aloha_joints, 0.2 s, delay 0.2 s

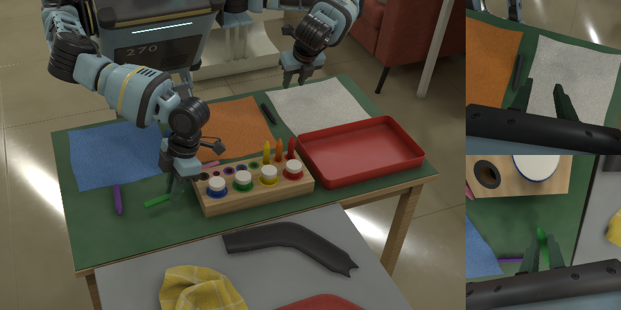R joints 139 6 -115 57 -77 87 -52, 654 -115 831, 5 -25 -97, 99 15 1, 15. L joints 126 65 -82 118 112 -109 -123, 387 316 870, -34 0 -94, 0 100 -1, 37. Torso joints 277. Base. Camera 1518 -304 1731, -70 27 -67, 35 94 1
[2.204, 1.139, -1.430, 2.056, 1.953, -1.908, -2.153, 0.33, 2.428, 0.105, -2.016, 1.000, -1.344, 1.520, -0.904, 0.14, 0.277, 0.000, 0.000, 0.000]

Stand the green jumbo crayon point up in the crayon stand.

[2.204, 1.139, -1.430, 2.056, 1.952, -1.908, -2.153, 0.33, 2.460, 0.192, -1.899, 1.107, -1.266, 1.432, -0.787, 0.09, 0.277, 0.000, 0.000, 0.000]
